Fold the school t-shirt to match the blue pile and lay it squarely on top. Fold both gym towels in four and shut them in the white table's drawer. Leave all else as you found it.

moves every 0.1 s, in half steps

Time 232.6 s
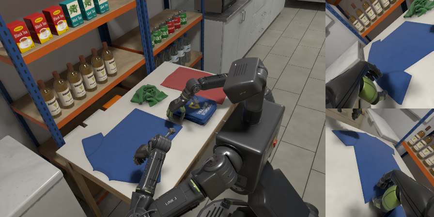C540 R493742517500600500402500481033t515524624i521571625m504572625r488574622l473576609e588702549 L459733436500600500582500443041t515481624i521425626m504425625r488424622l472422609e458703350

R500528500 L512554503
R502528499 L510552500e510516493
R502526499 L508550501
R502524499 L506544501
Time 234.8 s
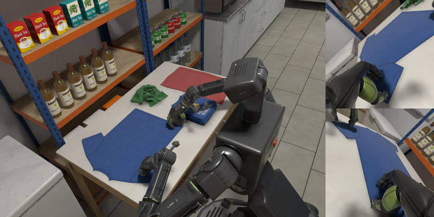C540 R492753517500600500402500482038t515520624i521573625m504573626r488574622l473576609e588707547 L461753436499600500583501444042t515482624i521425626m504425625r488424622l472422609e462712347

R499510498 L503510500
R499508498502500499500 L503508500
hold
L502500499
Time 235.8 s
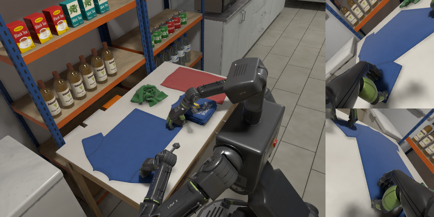C540 R492755516500600500402500482038t515520624i521573625m504573626r488574622l473576609e587708547 L461755436499600500583500444042t515482624i521425626m504425625r488424622l472422609e463713347

R502506499 L502504499
R503506500 L500506500
R504506499499500498500i500500501m500501500 L500506500
L502506499
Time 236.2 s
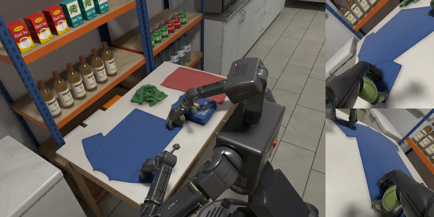C540 R492756516500600500402500481038t515520624i521573625m504573625r488574622l473576609e587709547 L461757436499600500583501444042t515482624i521425626m504425625r488424622l472422609e463713347

Rt501500500 L502506499
R503508500
hold
R502506499
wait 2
Rt500505500i500494500m500496500r500495500l500496500 L500504500t501494500i500505500m500505500r500505500l500504500
R499506498 L498504501
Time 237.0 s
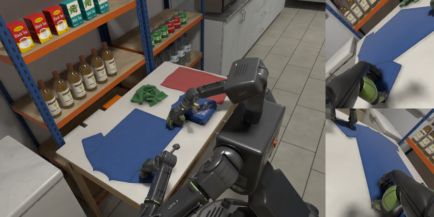C540 R492756516499600500402499481037t515521624i521572626m504573625r488573622l473576609e587709547 L461757436499600500583500444041t515482624i521425626m504426625r488425622l472423609e463714347

R496506498i500494500m500495500r500495500l500496500 L497504502t500494500i500506500m500505500r500505500l500504500
R496506498t500504500i500493499m500495500r500495500l500496500 L495506504t500495500i500506500m500505500r500505500l500504500
R496506498t500504500i500493499m500496500r500495500l500496500 L495504504t500495500i500506500m500505500r500505500l500505500
R497508500t500504500i500494500m500496500r500495500l500495500 L494504502i500506500m500505500r500505500
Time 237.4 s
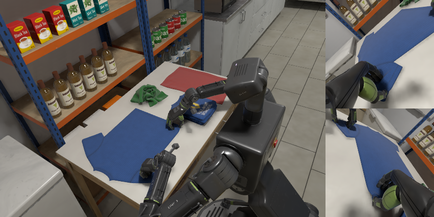C540 R490756516500600500402500481024t515526624i521565625m504566625r488566622l473570609e586709546 L461757436500600500583500444030t514478625i521432626m504433625r488432622l472429609e463714348

R497506500t500504500i500496500m500496500r500495500l500495500 L494504502t501494500i500506500m500505500r500505500l500505500
R496506498t500505500i500496500m500496500r500495500l500495500 L495504504t500494500i500506500m500505500r500505500l500505500
R496508498i500495500m500496500r500494500l500495500 L495504504t500494500i500507500m500505500r500505500l500506500
R496506498t500505500i500495500m500496500r500494500l500494500 L495504504t500494500i500507500m500505500r500505500l500506500
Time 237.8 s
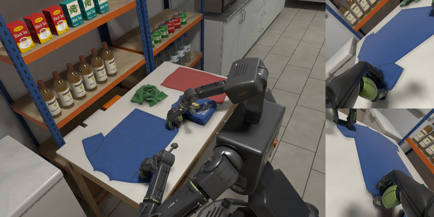C540 R489756516500600500402500481015t515530625i521560625m504561625r488560622l472564609e584709546 L459757437499600500583500444019t514473625i521439626m504439625r488438622l472435610e463714348

R496506498t500505500i500495500m500496501r500494500l500494500 L495504504t501493499i500507499m500505500r500505500l500506500
R496508498t500505500i500495500m500496501r500494500l500494500 L495504504t501493499i500508499m500505500r500505500l500506500
R497506500t500505500i500495500m500496500r500494500l500494500 L495504504t501493500i500507499m500505500r500505500l500506500
Rt500506500i500495500m500495500r500494500l500494500 L497504502i500506500m500505500r500506500l501506500
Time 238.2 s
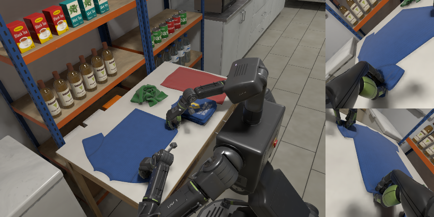C540 R488756515500600500402500481005t515535625i521554626m504555625r488552622l472557610e583710546 L458757438499600500583501444006t515466624i521447626m504445625r488444622l472442610e462714349

Rt500506500i500495500m500495500r500494500l500494500 Lt500495500i500506499m500505500r500506500l501506500
Rt500507499i500494499m500495500l501494500 Lt500493500i500505499m500505500r500506500l500506500
Rt500508499m500495500 Lt500492500m500505500r500505500l500505499
Rt500505499i500497499 Lt501491497i499505498m500502499
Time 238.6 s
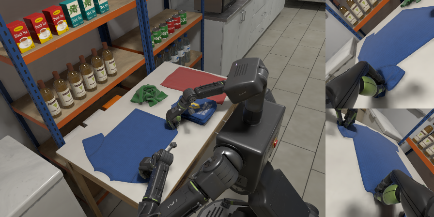C540 R487755515500600500402500481000t515537626i521551626m504552626r487547622l472550610e583710546 L458757438499600500583501444000t515464626i521451625m504450626r488451622l472450610e462714349

Rt501518494i499491497m500496498 L499506498t502476491i498513495m500507497
Rt503531486i498484493m501492495 L499504498t504464482i497519491m501510494
Rt505540479i497479490m501490494 Lt505462480i498521489m501512494
hold
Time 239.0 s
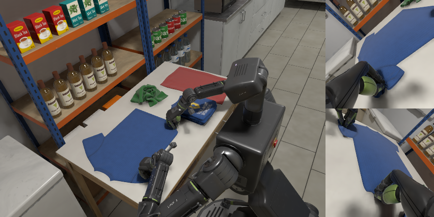C540 R487756516500600500402500481000t516540625i522548625m504551625r488547622l473549610e583710546 L458757438499600500583501444000t515459624i521452625m505450626r488453622l472451609e462714349

Lt505466482i497520490
Rt504537481
hold
hold
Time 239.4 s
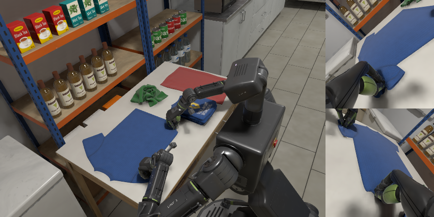C540 R487756515500600500402500481000t516541625i522549625m504551625r488547622l473549610e583710546 L458757438499600500583501444000t515459624i522452625m507450626r488453622l472451609e462714349

R501500502 L495486504
R500494503m501489494 L490470507499500498500
R496488505499500498500 L486460511499500498500
R494482505499500498500 L484456512498500497500
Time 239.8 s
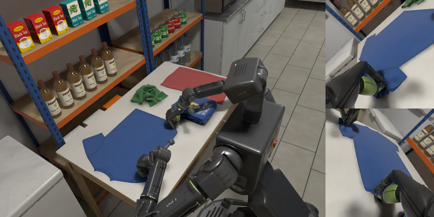C540 R487755516501600500402501481000t516542625i522549625m506551626r488547622l473549610e582709546 L456752440500600499583500444000t515459624i522452625m507450626r488453622l472451609e461712351

R494480505498500497500 L482454513
R492480503498500497500 L479456516498500497500
R491480504498500497500 L475458516496500495500
R490482507496500495500 L473460518496500495500
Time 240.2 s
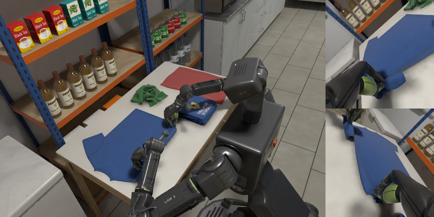C540 R485751517504600498402503481000t516542625i522549625m506551626r488547622l473549610e580707546 L451743443503600497583496444000t515459624i522452625m507450626r488453622l472451609e457709356

R490484507496500495500 L472460519498500494500
R490484507496500495500 L470462520498500494500
R490484507495502494500 L468466521496500495500
R489486508495500494500 L468470521496500495500
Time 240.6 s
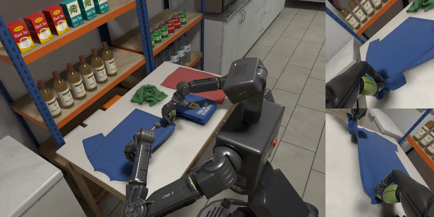C540 R483748519508600495402507481000t516542625i522549625m506551626r488547622l473549610e576706546 L444735448507600495582491444000t515459624i522452625m507450626r488453622l472451609e454706362

R487488510495500494500 L467474522496500495500
R486490508495500494500 L465480524495500494500
R489490508497500492500 L464484525495500494500
R489492508496500495500 L465488524496500495500
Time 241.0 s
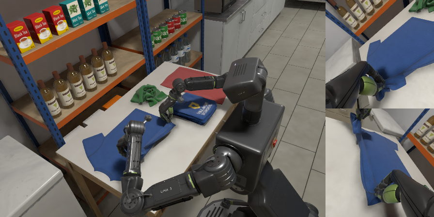C540 R480746521513599491403511481000t516542625i522549625m506551626r488547622l473549610e571705546 L436731453512599491582485445000t515459624i522452625m507450626r488453622l472451609e452704370

R494494505498500497500 L481492514498500497500
L495496504
hold
hold
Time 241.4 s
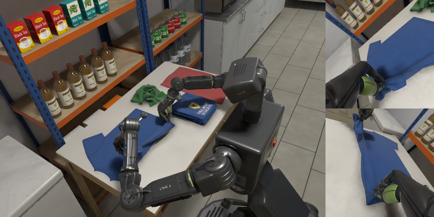C540 R479745522515598490403513481000t516542625i522549625m506551626r488547622l473549610e570704545 L434730455514599490582483445000t515459624i522452625m507450626r488453622l472451609e451703373

hold
hold
hold
hold
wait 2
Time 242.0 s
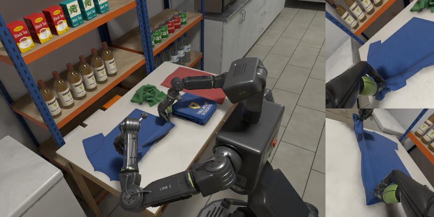C540 R479745522515598490403513481000t516542625i522549625m506551626r488547622l473549610e570704545 L434731455514599490582483445000t515459624i522452625m507450626r488453622l472451609e451703373

R494496502499500498500 L486498511498500497500
R486492508496500495500 L470498520498500494500e494488529
R482494513495500494500 L464502525498500494500
R484498515495500494500 L462508523495500494500
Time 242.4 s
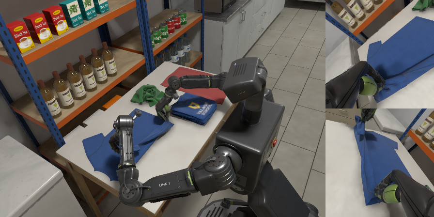C540 R476745524518598488403516480000t516542625i522549625m506551626r488547622l473549610e566704544 L427731459518598488581479445000t515459624i522452625m507450626r488453622l472451609e451702378

R486502511495500494500 L466514525495500494500
R486504511495502494500 L468516524496500495500
R486506511496500495500 L468522521496500495500
R487506512498500494500 L470526520496500495500
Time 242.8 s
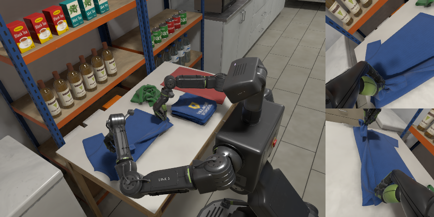C540 R473746526523596484404520480000t516542625i522549625m506551626r488547622l473549610e561704542 L420736464523596484580473446000t515459624i522452625m507450626r488453622l472451609e451701386

R488508511498500494500 L472528519496500495500
R487510510496500495500 L473530518498500497500
R490510510 L475532516498500497500
R490510510498500497500 L478536514
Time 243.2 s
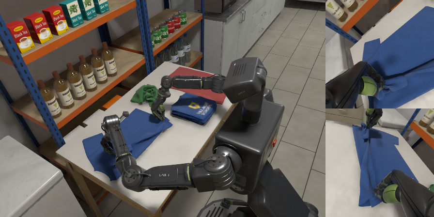C540 R470749529526595482405522479000t516542625i522550625m506551626r488547622l473549610e556704540 L414743468526595482578468447000t515459624i522452625m507450626r488453622l472451609e452702394

R492510509 L481536514499500498500
R490510507499500498500 L482536513499500498500
R493512508 L484534509
R494510505 L488532507500498500500
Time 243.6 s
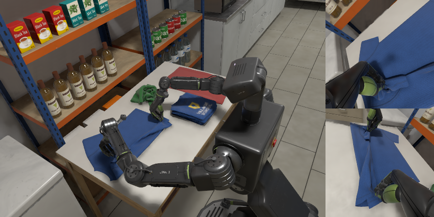C540 R468752530528594481405524479000t516542625i522550625m506551626r488547622l473549610e553704538 L410751471527594481578467447000t515459624i522452625m507450626r488453622l472451609e453704399

R497506502500500500500 L495518504
L500504500500500500500
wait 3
L502498499
hold
hold
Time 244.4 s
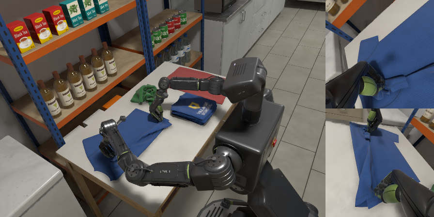C540 R467752531528594481405524479000t516542625i522550625m506551626r488547622l473549610e552704538 L409753471527594481578467447000t515459624i522452625m507450626r488453622l472451609e454704401

R500496503
R496496508
R491498512
R490498513
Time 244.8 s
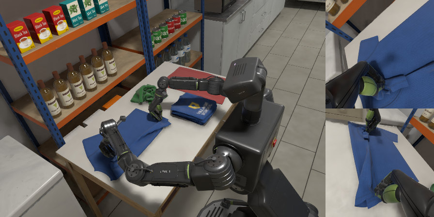C540 R466752533528594481405524479000t516542625i522550625m506551626r488547622l473549610e550704537 L409753471527594481578467447000t515459624i522452625m507450626r488453622l472451609e454704401

R489498516
R488496517
R488498517
R489498516
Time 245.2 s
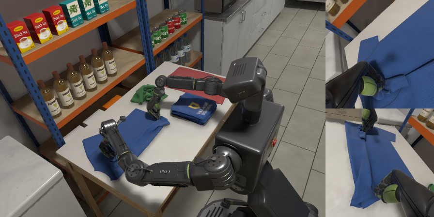C540 R463752537528594481405524479000t516542625i522550625m506551626r488547622l473549610e546702535 L409753471527594481578467447000t515459624i522452625m507450626r488453622l472451609e454704401

R491498512
R494496509
hold
hold
hold
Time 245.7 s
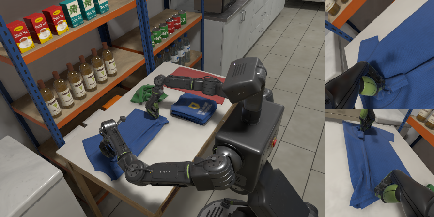C540 R461752538528594481405524479000t516542625i522550625m506551626r488547622l473549610e543701533 L409753471527594481578467447000t515459624i522452625m507450626r488453622l472451609e454704401

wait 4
Rt503531483i497484492m499491495r500502500l499502500 Lt504470484i497516492m498509494r500498500l499498501
Rt501514493i498495497m498500498r499510501l498509501 Lt502487493i499501499m497499497r499490501l498491501
Rt500492499i500510500m498511500r500515501l498516501 Lt500508499i500487500m497487499r500485500l499482501
Rt500483501i501515500m499511500r500516500l500514500 Lt500518502i499482501m498487500r500485500l501481500
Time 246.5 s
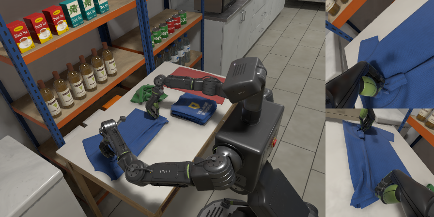C540 R462752538528594481405524479000t514542623i521553626m505555625r487555623l471557610e543701533 L409753471528594481578467447000t514456622i522448625m504446625r487445622l471443610e454704401

Rt501482501i499515500m499514500r501509499l501509499 Lt501521502i499483500m499485500r501491499l502488499
Rt500488501i499510500m500508500r500507499l501505499 Lt500512501i499490500m500491500r500492500l501494499
Rt500497500i499503500m500504500l501505499 Lt500504500r500495500
Lm500499500l500499500
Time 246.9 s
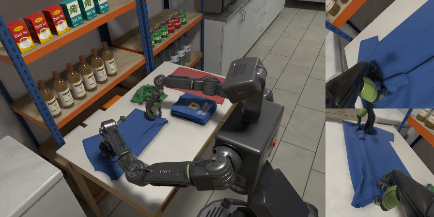C540 R462752539528594481405524479026t515526625i521567625m504567625r487566622l472567609e543701533 L409753471527594481578467447028t515475624i521432625m504432625r487433622l472430609e454704401

hold
R503496498t500501500 L502496499
L502494499
R503494498
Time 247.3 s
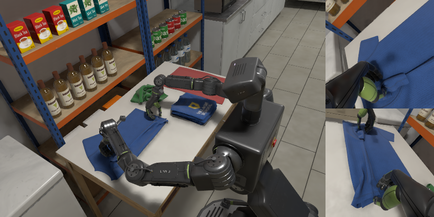C540 R462752538528594481405524479025t515527625i521567626m504567625r487567622l473569609e543701533 L409753471527594481578467447028t515475624i521432625m504432625r487432622l472430609e454704401

R502494499 L503494500
R502494499 L502494499
R502492499 L502492499
R502488499 L500488500
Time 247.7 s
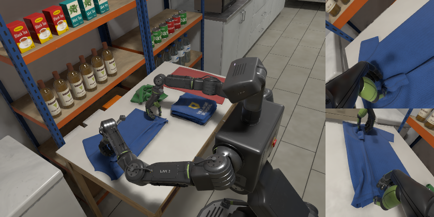C540 R461751539528594481405524479025t515527625i521567626m504567625r487567622l473569609e543701533 L409752471528594481578467447028t515475624i521432625m504432625r487432622l472430609e454704401

R500486500 L500486500
R500484500500502500500 L498484501
R500478500502508503500 L498480501502502503500
R501468502508518507500 L500472503505506506500
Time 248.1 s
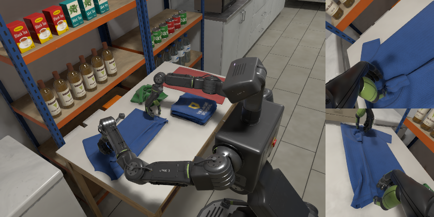C540 R461747539526595481404523483025t515527625i521567626m504567625r487567622l473569609e543700534 L408748472526595482578468446028t515475624i521432625m504432625r487432622l472430609e453702402

R501460502509524508500e535488526 L498466501506508508500
R503454500508526511500 L497460502507508510500
R502456499508528511500 L496460501507508510500
R500462500509528508500 L497462502507508510500e494486489
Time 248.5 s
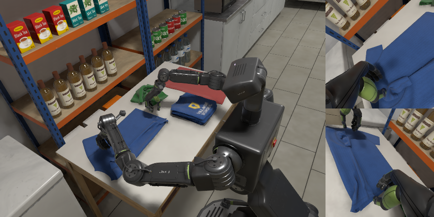C540 R460739539515598484401516505025t515527625i521567626m504567625r487567622l473569609e552697540 L407741473518597485576476440028t515475624i521432625m504432625r487432622l472430609e452701399

R498470501509532506500 L495466504508510507500e496484488
R498474501511536504500 L494472502508516507500
R499478498511538504500 L496476501509522508500
R500480500510538503500 L494476502510524507500
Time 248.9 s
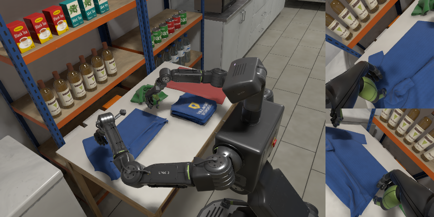C540 R460734540508599488406511531025t515527625i521567626m504567625r487567622l473569609e555695542 L405735474511599489569485429028t515475624i521432625m504432625r487432622l472430609e451699395

R500480500510538503500 L494478502509524506500
R499482498510538503500 L494480502509524508500
R499486498510540503500 L493482500509524508500
R499488498510540503500 L492482499510524507500
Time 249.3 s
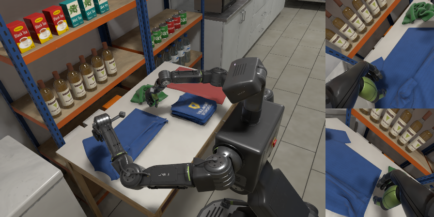C540 R459731540503600494419506558025t515527625i521567626m504567625r487567622l473569609e554693542 L403731475505600495555493417028t515475624i521432625m504432625r487432622l472430609e451698393

R498490501510538503500 L491484502510524507500
R498490501510538503500e476490488 L491488502508526507500
R500494500510530503500e480490490 L493492500506520505500
hold
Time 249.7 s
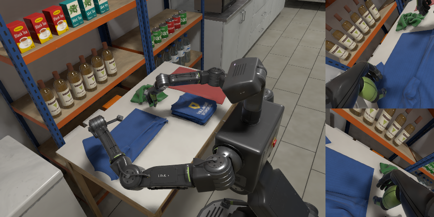C540 R458730541500600500435500576025t515527625i521567626m504567625r487567622l473569609e550691540 L401729475500600500542500409028t515475624i521432625m504432625r487432622l472430609e451699392

R502498499500504500500
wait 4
L504498499
hold
hold
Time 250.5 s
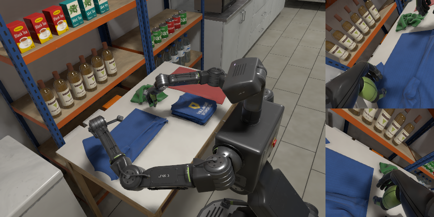C540 R458729541500600499435500576025t515527625i521567626m504567625r487567622l473569609e550691540 L401730475500600500542500409028t515475624i521432625m504432625r487432622l472430609e451699392

hold
B503500500
B511500500
B522500500
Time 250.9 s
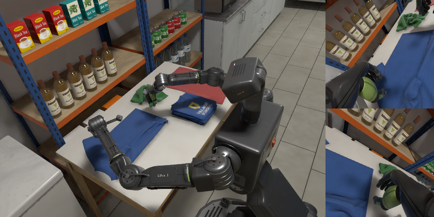C540 R456729542500600500435500576025t515527625i521567626m504567625r487567622l473569609e548691541 L399729476500600500542500409028t515475624i521432625m504432625r487432622l472430609e449699393

B533500500
B541500500
B547500501
R502498499 B549500501
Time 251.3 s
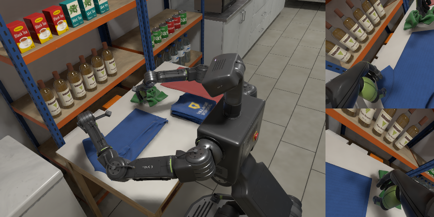C540 R440730553500600499435501576025t515527625i521567626m504567625r487567622l473569609e534691550 L383730487500600500542500409028t515475624i521432625m504432625r487432622l472430609e436699403

B547500500
L506494495 B542500500
B535500500
B525500500
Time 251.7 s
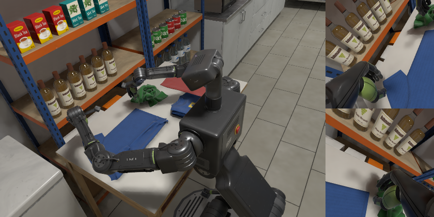C540 R426730563500600499435501576025t515527625i521567626m504567625r487567622l473569609e520691561 L369730497500600500542500409028t515475624i521432625m504432625r487432622l472430609e420699412

B514500500
hold
hold
hold
